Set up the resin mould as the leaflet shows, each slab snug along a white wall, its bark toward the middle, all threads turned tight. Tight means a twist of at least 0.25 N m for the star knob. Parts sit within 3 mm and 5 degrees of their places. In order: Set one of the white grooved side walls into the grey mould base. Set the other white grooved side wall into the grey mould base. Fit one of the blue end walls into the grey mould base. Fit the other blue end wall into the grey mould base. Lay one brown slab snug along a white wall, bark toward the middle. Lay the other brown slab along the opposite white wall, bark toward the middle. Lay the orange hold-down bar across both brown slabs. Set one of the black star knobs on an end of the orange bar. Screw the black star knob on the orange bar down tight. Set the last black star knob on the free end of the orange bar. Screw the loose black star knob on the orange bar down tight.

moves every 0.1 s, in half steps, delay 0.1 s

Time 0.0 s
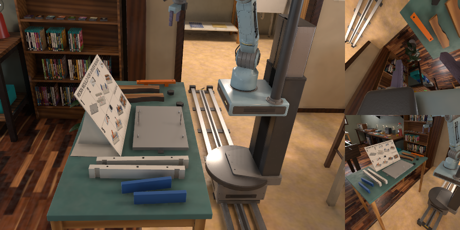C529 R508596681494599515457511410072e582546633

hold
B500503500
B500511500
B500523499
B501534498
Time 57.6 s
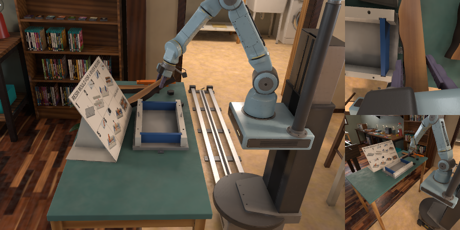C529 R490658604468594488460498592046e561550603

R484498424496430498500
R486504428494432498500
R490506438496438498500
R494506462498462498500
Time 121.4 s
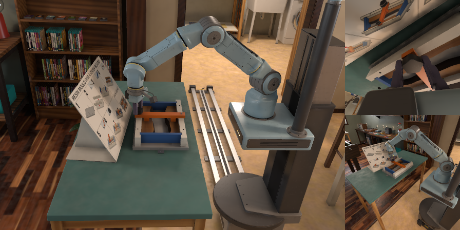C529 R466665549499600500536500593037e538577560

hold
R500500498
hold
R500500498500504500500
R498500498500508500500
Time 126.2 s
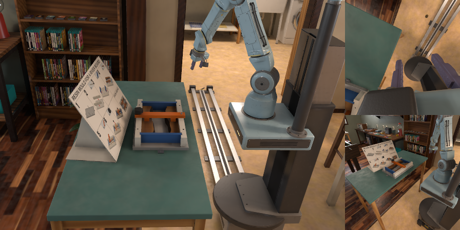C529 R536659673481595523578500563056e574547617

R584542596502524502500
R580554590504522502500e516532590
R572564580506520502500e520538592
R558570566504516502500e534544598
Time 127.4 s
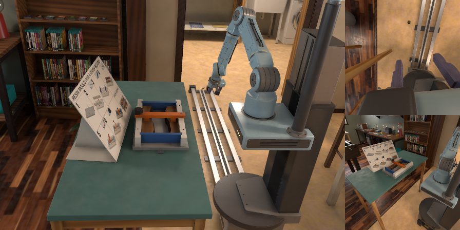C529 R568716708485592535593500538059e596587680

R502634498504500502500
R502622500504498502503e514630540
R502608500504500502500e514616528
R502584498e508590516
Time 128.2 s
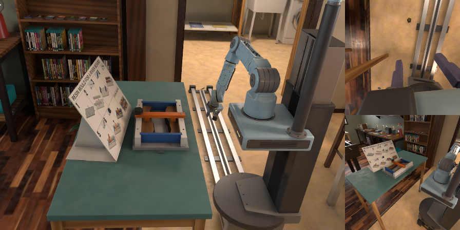C529 R569755708484591539593500538062e601630695

hold
B500496500
B500487500
B500475500
B500463500
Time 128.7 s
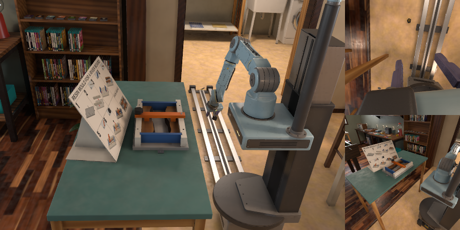C529 R569754710484591539593500538062e600630697

B500453501
B500445501
B500440501
B500439500
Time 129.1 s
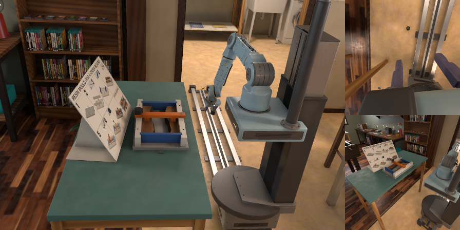C529 R567754729484591539593500538062e599630716

B500439500
B500442500
B500448501
B500456501
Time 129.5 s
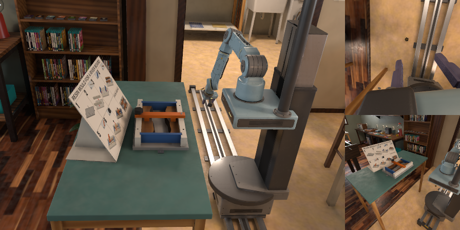C529 R565754756484591539593500538062e597630742

B500467500
B500479500
B500491500
hold
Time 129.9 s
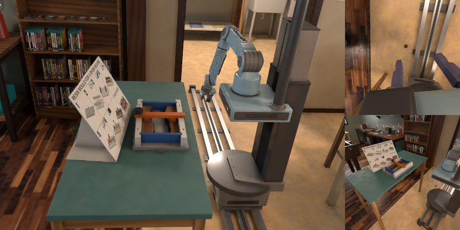C529 R564754771484591539592500538062e596630757

hold
hold
hold
hold
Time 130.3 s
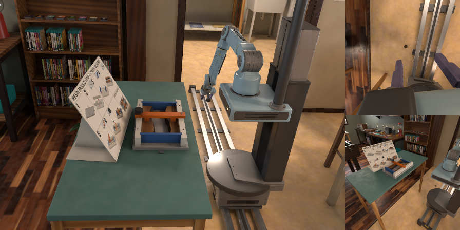C529 R564754771484591539593500538062e596630758

R500504500
R500508500e500508500
R500516500e500516500
R500522500e500522500
R500528500e500528500
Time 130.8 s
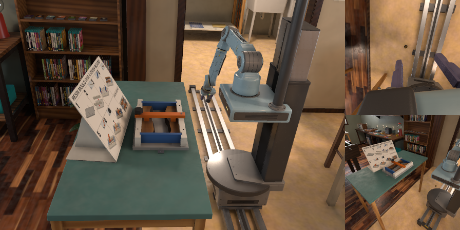C529 R564756771484591539593500538062e596632758

R500536500e500536500
R500542500e500542500
R500546500e500546500
R500552500e500552500
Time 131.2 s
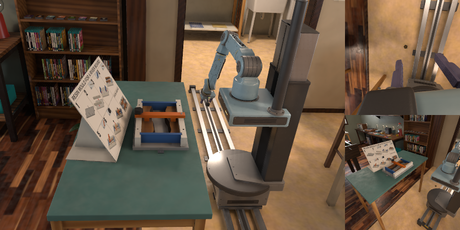C529 R564763771484591539593500538062e596640758

R500548500e500548500
R500544500e500544500
R500544500e500544500
R500544500e500544500
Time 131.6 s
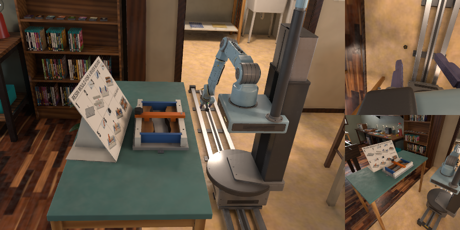C529 R564775771484591539593500538062e596651758

R500540500e500540500
R500538500e500538500
R500538500e500538500
R500536500e500536500
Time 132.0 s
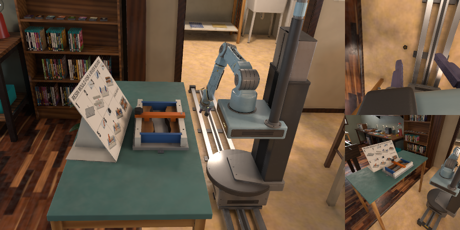C529 R564784771484591539593500538062e596660758

R500538500e500536500
R500542500e500542500
R500542500e500542500
R500538500e500538500
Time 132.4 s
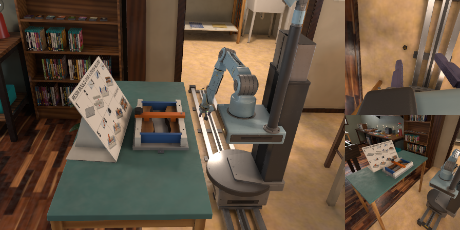C529 R564793771484591539592500538062e596669758

R500534500e500534500
R500532500e500532500
R500532500e500532500
R500532500e500532500
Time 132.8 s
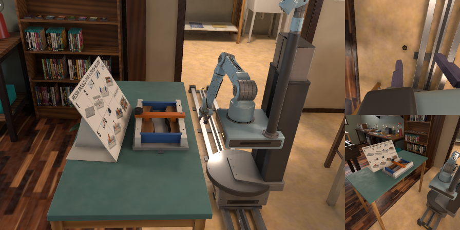C529 R564800771484591539593500538062e596676758

R500532500e500532500
R500532500e500532500
R500532500e500532500
R500530500e500530500
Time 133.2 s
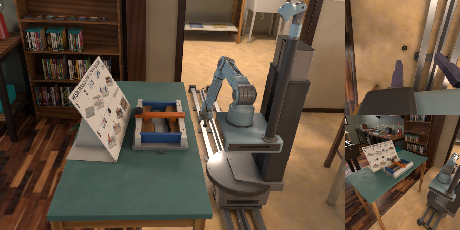C529 R564807771484591539593500538062e596683758

R500530500e500530500
R500530500e500530500
R500532500e500530500
R500534500e500534500
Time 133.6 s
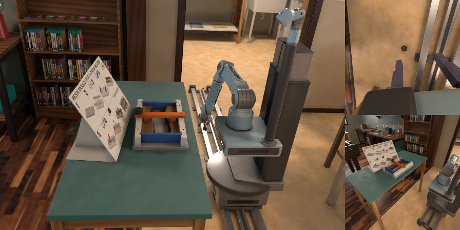C529 R564814771484591539593500538062e596690758

R500532500e500532500
R500530500e500530500
R500528500e500528498
R500538500e500538500
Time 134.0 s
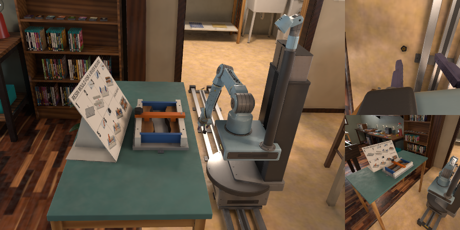C529 R564820771484591539593500538062e596697758

R500538500e500538500
R500536500e500536500
R500536500e500536500
R500536500e500536500
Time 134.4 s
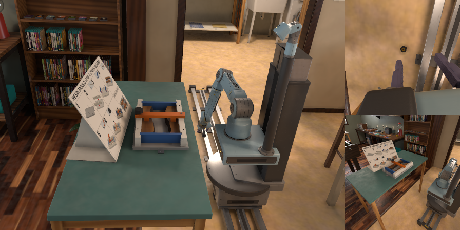C529 R564829771484591539593500538062e596705758

R500536500e500536500
R500536500e500536500
R500536500e500536500
R500534500e500534500
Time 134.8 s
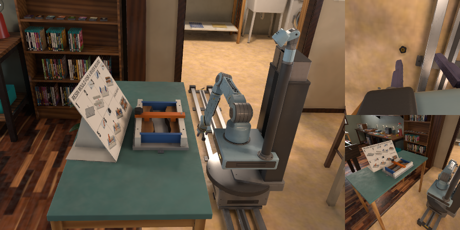C529 R564837771484591539593500538062e596713758

R500532500e500532500
R500532500e500532500
R500532500e500532500
R500530500e500528498
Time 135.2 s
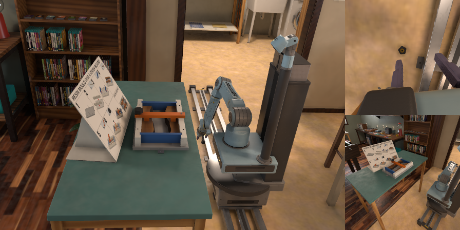C529 R564843771484591539593500538062e596720758

R500524500e500524498
R500516500
R500508500
hold
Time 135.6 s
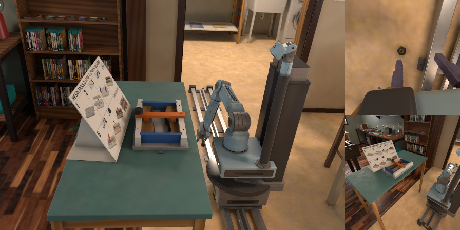C529 R564849771484591539593500538062e596725758

hold
hold
R492508498502508500500
R484516496502518500500
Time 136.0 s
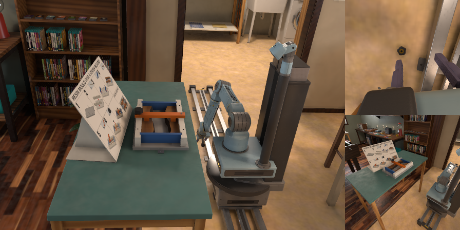C529 R564849771484591539593500538062e596725758

R472524492504530500500
R464528490506540500500
R456536484506550500500e432546488
R454538486506554500500e430550482
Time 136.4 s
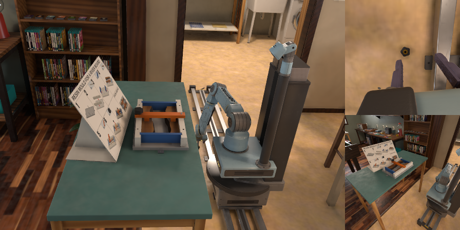C529 R559854770492589544598500518062e587731757

R458538486506548500500
R464536488506540498500
R478544492504528498500
R486550498502518498500e474554484
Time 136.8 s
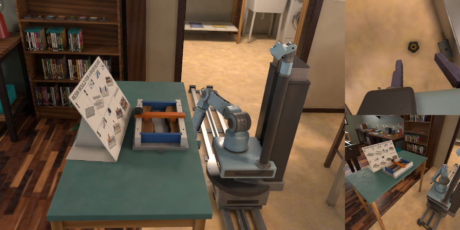C529 R550862767509587548598500482062e572741752

R494548504502508500500e492550490
R498538504e500540494
R502520502500500500500
R500508500
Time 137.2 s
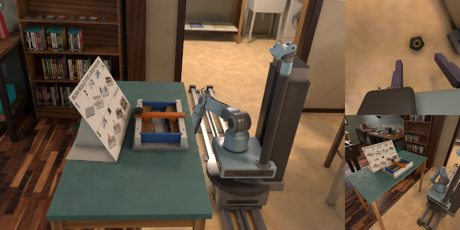C529 R548872767513586549597500474062e569751749

hold
R500500500
hold
hold
hold
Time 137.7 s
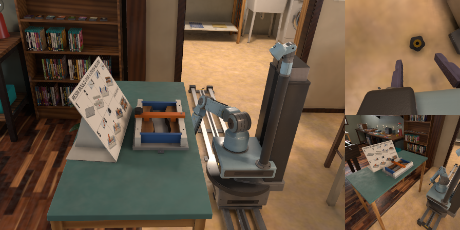C529 R548872767513587548597500474062e569752749

R508510508500498500500
R518520516500494500493
R524530522500492500500
R524536524500494500490
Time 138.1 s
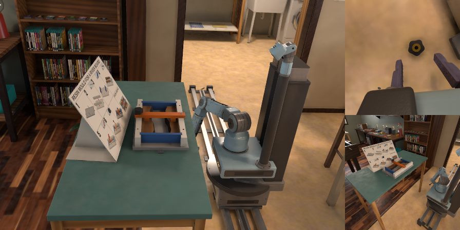C529 R550875769512587549597500476061e570754750

R518536520
R510528516500498500492e516528498
R506516508
R508504502500500500481
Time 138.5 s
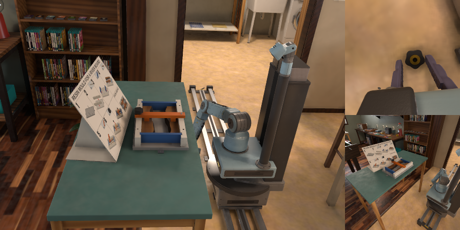C529 R554882774511587549598500479043e574760749

R506500498
hold
hold
R500500500
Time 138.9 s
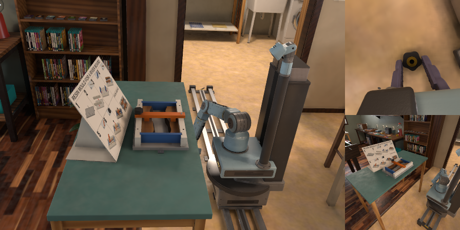C529 R555882773511587549598500479038e575761750

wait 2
R500480500
R500454500
R500424500e506424518
R502400500498498500500e512400520
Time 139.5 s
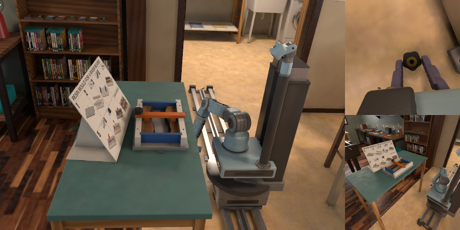C529 R555876773511587549598500479037e575756751

R504384500498494500500e518384518
R506376498496490500500
R508372498496486502500e520366502
R508370498496486502500e526370494
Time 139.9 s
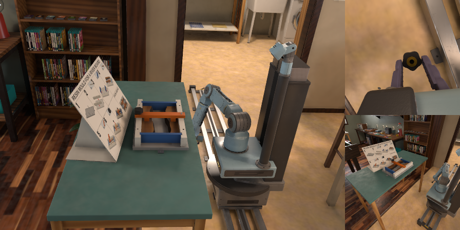C529 R556850773508588548599500485037e578732754

R508370498494486500500e534368486
R508372496494486500500
R510370498494486500500
R508370498494486500500e522368450
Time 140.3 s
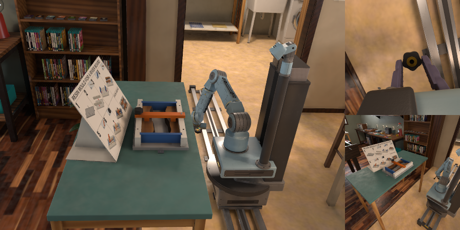C529 R558822772502589545600500495037e584704751

R508372498494486500500e524372440
R508374498496486500500e516378428
R508382498496486500500
R506392498494486500500
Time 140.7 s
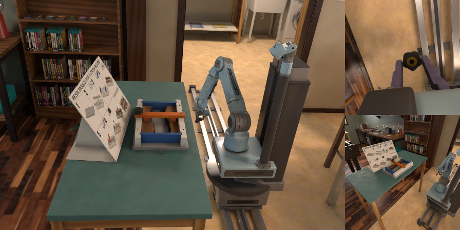C529 R560794771498591542600500505037e588676738

R506406498496488500500e489420418
R504420498498492500500e492440430
R504434500498494500500e516456452
R502438500498492500500e542466470
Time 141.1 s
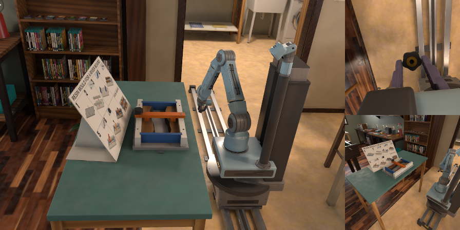C529 R561777771495592539599500512037e587658721

R504446500498492500500
R502460498498494500500
R502480498
hold
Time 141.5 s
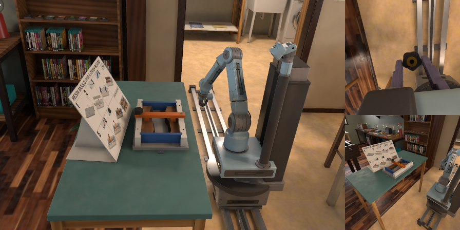C529 R561764770493593537599501517037e596652716

hold
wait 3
R500494500
R500488500e500490500
R500482500e498480502
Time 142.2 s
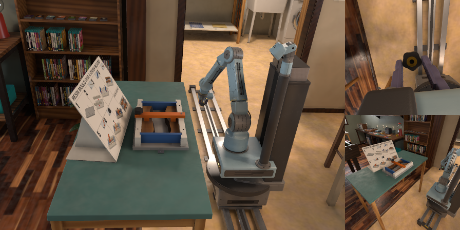C529 R562764770493593537599500517037e597651715

R500476500e498474504
R500470500e498470502
R500464500e498464500
R500458500e500460500
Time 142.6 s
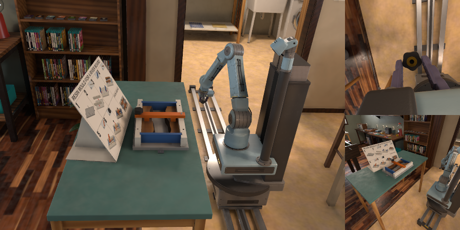C529 R562758770493593537599500517037e597646716

R500450502e504456498
R500446502e508454496
R500450500e506456496
R500460498e500460500
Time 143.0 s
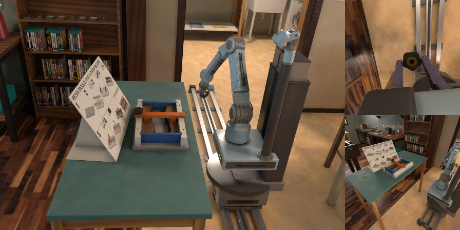C529 R562747770493593537599500517037e598636715

R500462500e498460502
R500458500e500458500
R500458500e500460500
R500460500e500460500
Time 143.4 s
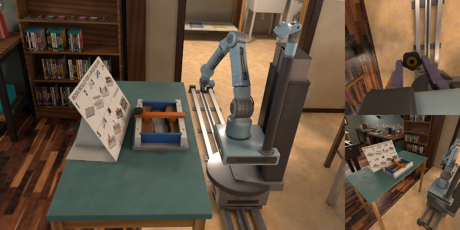C529 R562738770493593537599500517037e598627715

R500462500e498460502
R500460500e500460502
R500456500e502458500
R500458500e500458500
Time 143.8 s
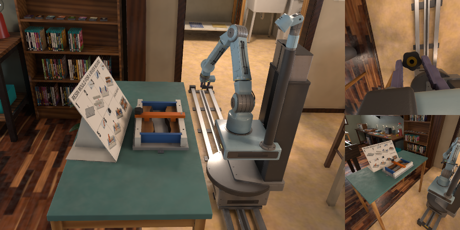C529 R562729770493593537599500517037e598618715

R500460500e498460500
R500462500e498460500
R500458500e500458498
R500458500e500458500
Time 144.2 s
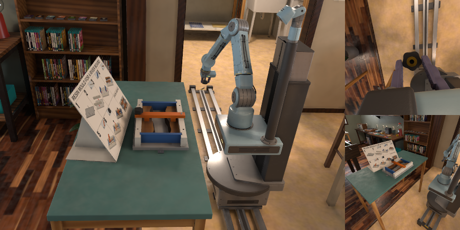C529 R562720770493593537599500517037e598609715

R500458500e500458502
R500456500e500458500
R500458500e500458500
R500460500e498460502
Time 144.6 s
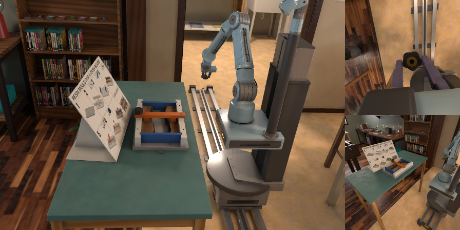C529 R562711770493593537599500517037e598600715

R500458500e500458500
R500458500e500458500
R500456500e500458500
R500460500e498458500
